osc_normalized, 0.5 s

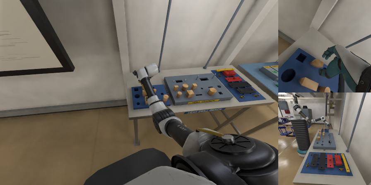R 623 -323 83, 0 -1 -100, 96 -28 0, 43, tips 15 18 124, 23 76 125, 6 76 125, -10 40 66, -21 39 60. Base. Head -23 49. Camera 65 -34 672, 61 -25 -75, -39 -92 0

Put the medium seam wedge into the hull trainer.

[0.019, 0.019, -0.017, 0.000, 0.000, 0.000, 0.11, 0.000, 0.000, 0.000, 0.000, 0.000, 0.000, 0.000, 0.000, 0.000, 0.000, 0.000, 0.000, 0.000, 0.000, 0.000, 0.000, 0.000, 0.000, 0.000, 0.000]
